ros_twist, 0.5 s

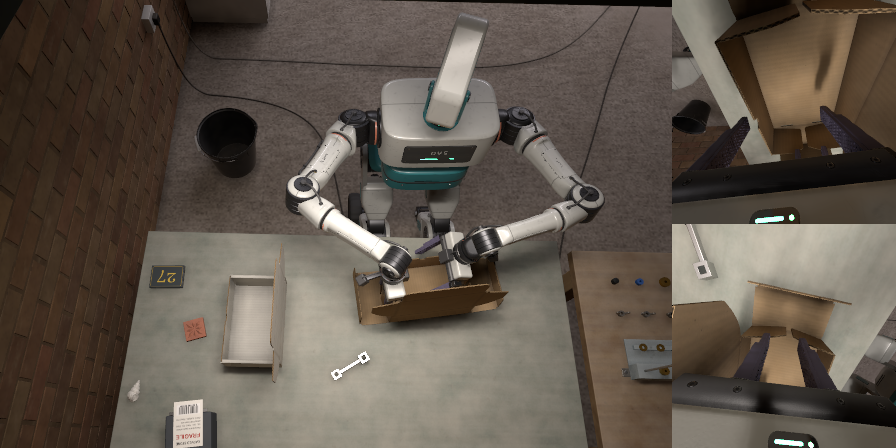R 507 -157 85, 1 0 -100, -99 -16 -1, 47. L 450 -42 77, 3 -47 -88, 100 10 -2, 120. Base. Camera 895 -317 1518, -39 1 -92, 2 100 1

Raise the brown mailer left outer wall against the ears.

right_twist: {linear: {x: 0.000, y: 0.000, z: 0.000}, angular: {x: 0.00, y: 0.00, z: 0.00}}
right_gripper: {position: 0.048}
left_twist: {linear: {x: 0.021, y: 0.123, z: 0.088}, angular: {x: 0.28, y: -0.67, z: -0.75}}
left_gripper: {position: 0.126}
cmd_vel: {linear: {x: 0.000, y: 0.000}, angular: {z: 0.000}}
